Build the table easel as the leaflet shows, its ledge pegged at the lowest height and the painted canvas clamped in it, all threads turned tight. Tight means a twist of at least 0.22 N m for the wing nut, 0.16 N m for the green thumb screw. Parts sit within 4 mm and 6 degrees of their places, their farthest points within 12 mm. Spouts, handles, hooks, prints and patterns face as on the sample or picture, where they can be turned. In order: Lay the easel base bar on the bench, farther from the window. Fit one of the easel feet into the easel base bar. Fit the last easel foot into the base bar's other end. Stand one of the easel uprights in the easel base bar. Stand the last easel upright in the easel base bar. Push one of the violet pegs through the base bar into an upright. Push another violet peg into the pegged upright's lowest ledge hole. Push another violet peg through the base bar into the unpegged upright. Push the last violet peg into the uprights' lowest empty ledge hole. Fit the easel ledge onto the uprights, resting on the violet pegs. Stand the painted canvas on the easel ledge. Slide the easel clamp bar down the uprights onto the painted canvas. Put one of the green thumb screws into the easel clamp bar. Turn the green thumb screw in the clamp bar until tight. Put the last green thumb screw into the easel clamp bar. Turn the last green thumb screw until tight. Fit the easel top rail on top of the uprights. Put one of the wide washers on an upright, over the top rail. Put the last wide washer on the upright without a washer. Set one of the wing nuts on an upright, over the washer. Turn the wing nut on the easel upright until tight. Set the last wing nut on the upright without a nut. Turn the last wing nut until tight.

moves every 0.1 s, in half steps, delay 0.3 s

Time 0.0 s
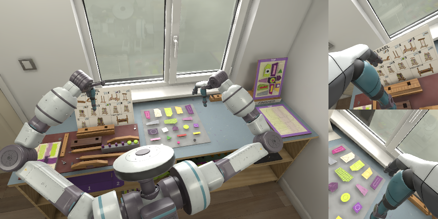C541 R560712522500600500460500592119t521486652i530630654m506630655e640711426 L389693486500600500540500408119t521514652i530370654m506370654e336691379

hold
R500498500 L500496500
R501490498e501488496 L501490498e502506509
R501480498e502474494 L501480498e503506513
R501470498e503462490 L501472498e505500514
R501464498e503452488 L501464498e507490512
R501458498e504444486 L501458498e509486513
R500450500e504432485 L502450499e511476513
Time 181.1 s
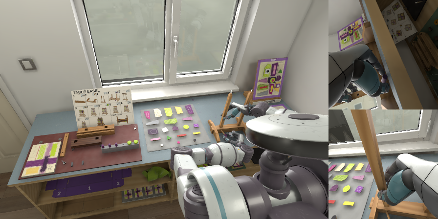C541 R607740508436577496492499600013t521540653i530573655m506574654e721693399 L615774492439534572424500435013t521466653i523418655m508446593e522723404

Lt500500501i500500501m499500500
Lt500497501i500503501
Lt500497500i500504500m500500501
Lt500495500i501506500
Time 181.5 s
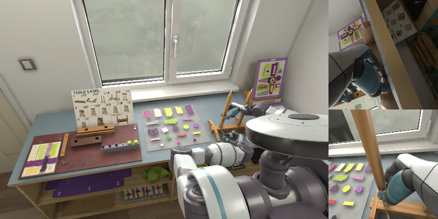C541 R607740508436577496492499600013t521540653i530573655m506574654e721693399 L615774492440534572424500436011t521464653i523420655m509446592e522723404

Lt500495500i501506500
Lt500496500i501505500
Lt500499500
Lt501496499i501506498m500500499
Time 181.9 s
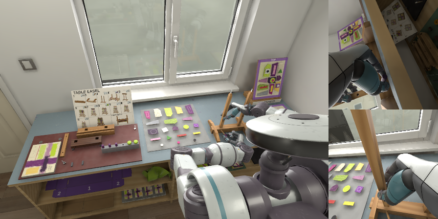C541 R607740508436577496492499600013t521540653i530573655m506574654e721693399 L615774492440534572424500436006t521461653i524424655m509446593e522723404

Rt509529489 Lt501491497i501510496m500500496
Lt501487496i502513495
Lm500500496
Lt501487496m500500496
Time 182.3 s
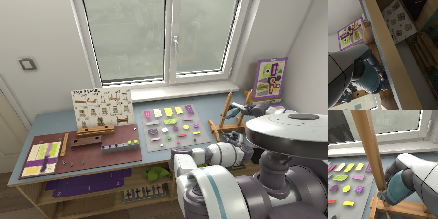C541 R607740508436577496492499600013t521540653i530573655m506574654e721693399 L615774492440534572424500436003t521459653i524427655m509446592e522723404

Lm500500496
Lm500500496
hold
Lm500500496
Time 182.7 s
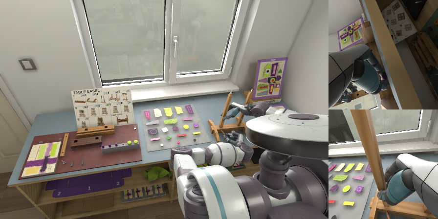C541 R607740508436577496492499600013t521540653i530573655m506574654e721693399 L615774492439534572424500436001t521458653i524428655m509446588e522723404

L500500500498504501500
L499498498493506504500m500500496
L495498497490510506500
L495496497488512505500m500499498
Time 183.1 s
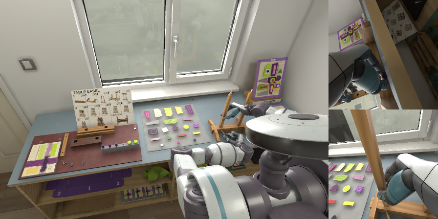C541 R607740508436577496492499600013t521540653i530573655m506574654e721693399 L615774492439534572424500436001t521458653i524428655m509446583e522723404

L493498496486512507500
L495496497486512507500
L493496496486512505500
L493496496486512505500
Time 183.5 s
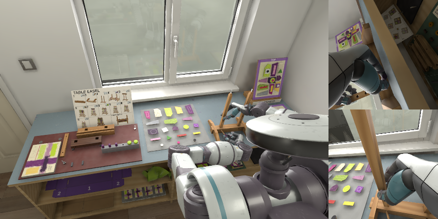C541 R607740508436577496492499600013t521540653i530573655m506574654e721693399 L614774492443536574420494441001t521458653i524428655m509445579e518721406

L493496496486512507500
L494494498488512507500
L494496498488510505500
L494496498486510505500
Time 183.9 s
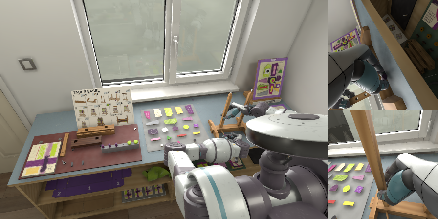C541 R607740508436577496492499600013t522540653i530573655m506574654e721693399 L613773491448541575415485449002t521458653i524428655m509445579e512717407

L494494498486512507500
L494494498486512507500e481466516
L493496496486512507500
L492494498486512505500
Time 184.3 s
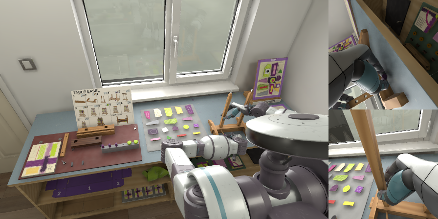C541 R607740508436577496492499600013t522540653i530573655m506574654e721693399 L612773490452545575412477458002t521458653i524428655m509445579e509713410

L494496498486512505500
L496494501488510505500
L496494499488510505500
L494496498488510505500
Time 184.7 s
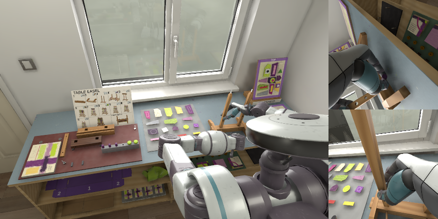C541 R607740508436577496492499600013t522539653i530573655m506574654e721693399 L611772489456550575410469468002t521458653i524428655m509445579e505707412

L494494500488510505500
L496496501488508505500
L496496501491506504500
L497498503493506502500
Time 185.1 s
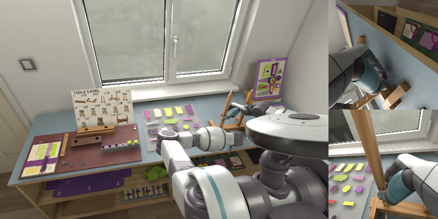C541 R607740508436577496492499600013t522539653i530573655m506574654e721693399 L610770489460555574410464478002t521458653i524428655m509445579e503702415

L497500505
L498500508
hold
hold
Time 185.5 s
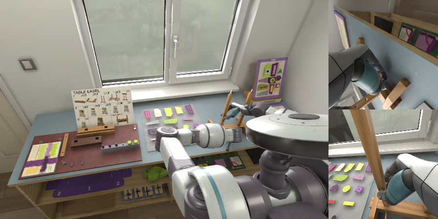C541 R607740508436577496492499600013t522539653i530573655m506574654e721693399 L609770489462558572410460485002t521458653i524428655m509445579e502698416

hold
L499500504
L498500506
L498500508
L498500508498502499500
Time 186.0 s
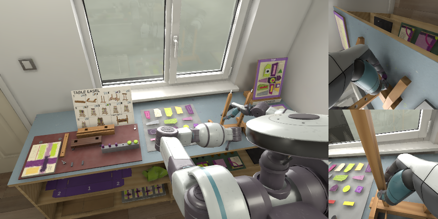C541 R607740508436577496492499600013t522539653i530573655m506574654e721693399 L609770490462558572410460486002t521458653i524428655m509445579e502698416

L497500510t503488496
L496500514
L496500515
L496500515
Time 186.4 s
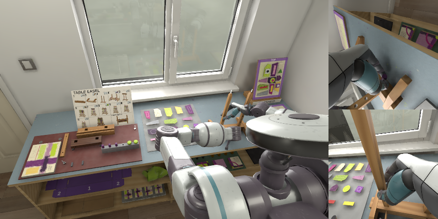C541 R607740508436577496492499600013t522539653i530573655m506574654e721693399 L609770491463559572410460487002t521458653i524428655m509445579e501697417

L497500512
hold
hold
hold
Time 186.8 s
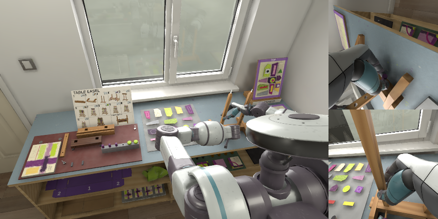C541 R607740508436577496492499600013t522540653i530573655m506574654e721693399 L609770493463559572409460487002t523458653i524428655m509445579e502697417

L497500512t502480493i503519493
L495500517t503471489i505527489
R502504499 L494500521502500501500i505528488
R504506499 L494500521
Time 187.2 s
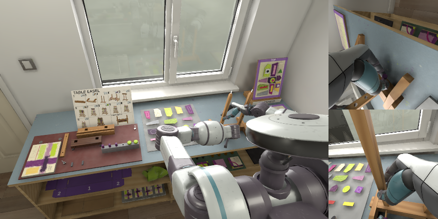C541 R607740509436577496492498600013t522540653i530573655m506574654e721693399 L609770494463559572409460487002t523458653i524428655m509445579e502697417

R505508497 L494500523t503471489e501490504
R505510497 L493500525500502500500
R503510497 L494500523
R503510497 L494500523
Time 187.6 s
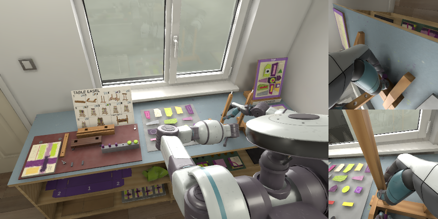C541 R608740509436577497492498600013t524540653i530573655m506574654e721693399 L608770497463559572409460487001t522458653i524428654m509445579e502696418

Rt503528489i500479491m500492497 L494500521502500499500
R501510496 L494500521
Rt500526490i499477491m500493497 L495500517
L494500515
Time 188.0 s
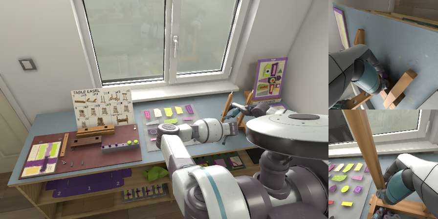C541 R608741509436577497493498600012t527541653i530574655m506573654e721693399 L607770500464559572409460488001t523457653i524428654m509445579e503695418

R500510494
hold
Rt499525490
hold
L495500511t501478493i504522492
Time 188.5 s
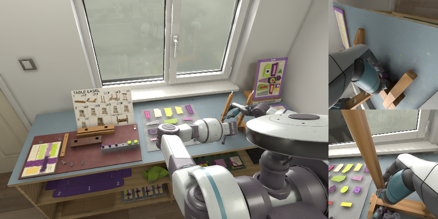C541 R609741509436577497493498600012t527542652i530575655m505574654e721693398 L607770501465559573409460488000t523457653i524428654m509445579e503695418

R500510494t498525490 L496500507t500493498i501508498
L499500502500500500500t500501500i500500499
Rt497525490 Li499500500
Lt500501500i500500499
Lt500501500i500500499
Rt496525490 Lt500503500i500497500
Lt499507500i499493500m500500502
Lt498509500i499492500m500503505
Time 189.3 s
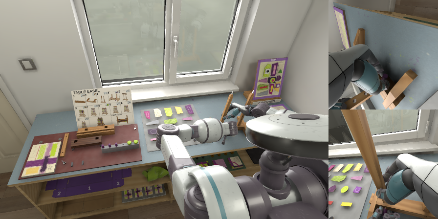C541 R609741509436577497493498600012t526542652i529575655m505574654e721693398 L607770501465559573409460488003t523459653i524426655m509445579e503695418

Lt496509501i498491501m500501509
Rt495524490i500476490 L499500502t496507501i498492501m500500505
L501494490t497503501i499495501m500499509
L502488476t498497500i500501500
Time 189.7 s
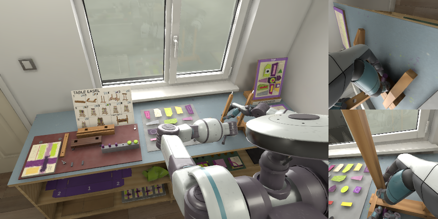C541 R609741509436577497493498600012t526542652i529575655m505574654e721693398 L607770501465559573409460488010t524464652i524421654m509446582e503695418

L505486466t500491498i501508498m500500502
Rt494526490i497478491 L505488466t502486497i502513497m500500496
L503494480t500501501i500499501m500500501
Lt500502501i500497501
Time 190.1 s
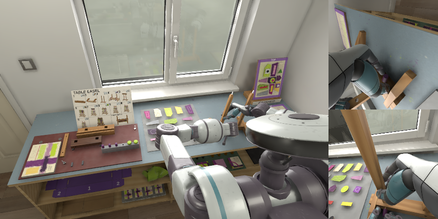C541 R609741509436577497493499600012t526541652i532574655m505573654e721693398 L608768498465559573409460488014t521466653i523417655m509446592e502695418

Lt499508502i499493502m500500503
Lm500499501
Lt500503500
Rt493525490
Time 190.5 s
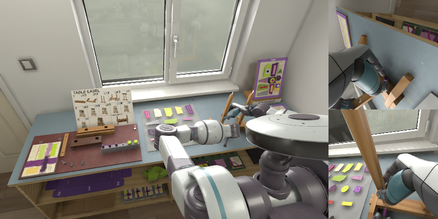C541 R609741509436577497493499600012t525541652i528574654m505573654e721693398 L608767494465559573409460488009t521463653i524420654m509446592e500695417

L502498499501496498500t500503500i499498500
L503496497500492494500t500506500i499494500e500502500
L503492495499484487500t500509500i499491500
L504488493498476483500t500511500i499490500
L507488488497470479500t500511500i499489500
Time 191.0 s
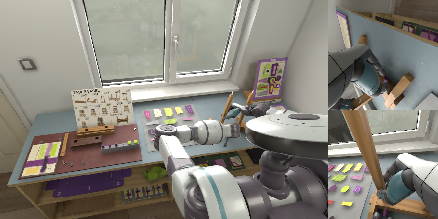C541 R609741509436577497493499600012t524541652i528574654m505573654e721693398 L609767494464559572409461486015t521467653i523417655m509445593e500696417

L506486487498470477500t500511500i499489499
Rt492525490i501477491 L504486486498470475500t500512500i499489499
L502486486497468474500t500512500i500489500
L500486484497470474500t500510500i500490500
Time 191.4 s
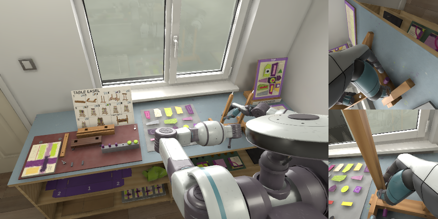C541 R609741509436577497493499600012t524541652i528574654m505573654e721693398 L609765492461564566408471473031t521477653i522407655m509445593e501700415

L498488485497470474500e495530480
L495488486497470474500
L495488486497472474500
L493490486495472474500
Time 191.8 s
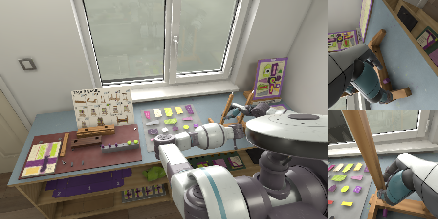C541 R609741509436577497493499600012t523541652i531574655m505573654e721693398 L609762487461574554413489451054t521492653i521391655m509445593e500709410

L492488485495472472500
L492490485495472472500
L490490485495472472500
L489490489493474471500
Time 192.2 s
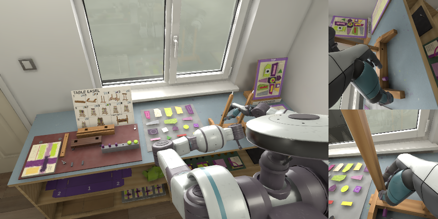C541 R609741509436577496493499600012t519540652i531573655m505573654e721693398 L609760484465582544423501436056t521494653i521390654m509445593e499714406

L489492489493474471500e490528475
Rt499526490i498478491m501494498 L488492491493474473500
L489492493493474473500
L489494495491474471500
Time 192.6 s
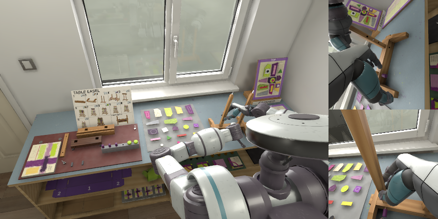C541 R609741509436577496493499600012t518540652i531573655m505573654e721693398 L607757481476591534438513422056t521494653i521390654m509445593e497722399

L486496496489474470500
Rt500526491 L486496496489476470500
L488496499489476470500
L487498503489476472500
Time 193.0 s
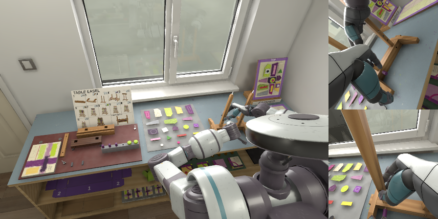C541 R609741509436577496493499600012t519541652i531573655m506573654e721693398 L605756479490596526458519411056t521494653i521390654m509445593e495728394

Rt501526490 L488498507487476472500e502522476
L489498510487476472500e504520478
L491498512487476472500
L492502514485476471500
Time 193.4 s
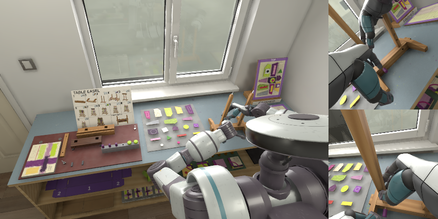C541 R609741509436577496493499600012t519540652i531573655m506573654e721693398 L603755478509598516480518404056t521494653i521390654m509445593e495736386

Rt502526490 L490500520484476473500
L491504541486480476500
L491504574489484480500
L488508598491490487500e527476538
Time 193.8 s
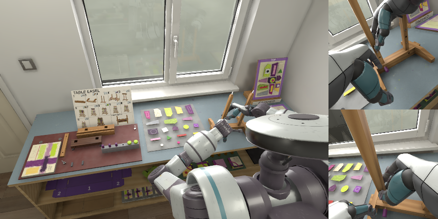C541 R609741509436577496493499600012t519540652i531573655m506573654e721693398 L602754480526596510498511401056t521494653i521390654m509445593e497739382

L490508609e526464550
Rt503526490 L497514590e526470542
L506528553502498501500e523488521
L511528522
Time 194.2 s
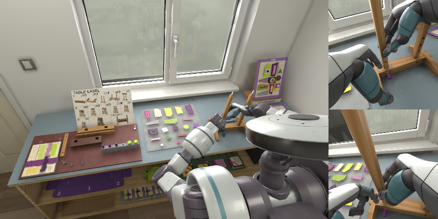C541 R609741509436577497493499600012t519541652i531573655m506573654e721693398 L600755496539592504511500401056t521494653i521390654m509445593e504736388

L507516506
hold
hold
Rt504526490i498477490 L504512499
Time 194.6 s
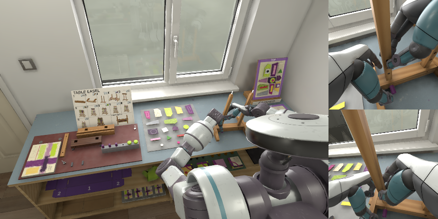C541 R609741509436577496493499600012t520541652i531573655m506573654e721693398 L601760505539592504511499401056t521494653i521390654m509445593e507734391

L510524501
L514534502
L514534504
L512534501
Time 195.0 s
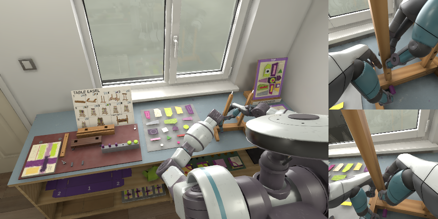C541 R609741509436577496493499600012t520541652i530573655m506573654e721693398 L601760506539592505512500401056t521494653i521390654m509445593e508735391

L510528501
L506518500
hold
hold
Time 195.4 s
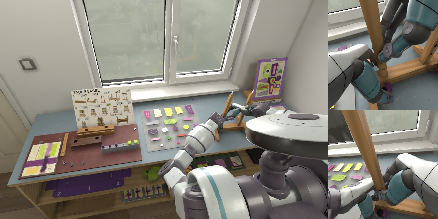C541 R609741509436577497493499600012t520540652i529573654m506573654e721693398 L604767506539592505512500401056t521494653i521390654m509445593e511737390

Rt505527491 Lt500497500i500503500
Lt500494500i500506500
Li500506500
Lt500495500i500506500
Lt500496500i500506500
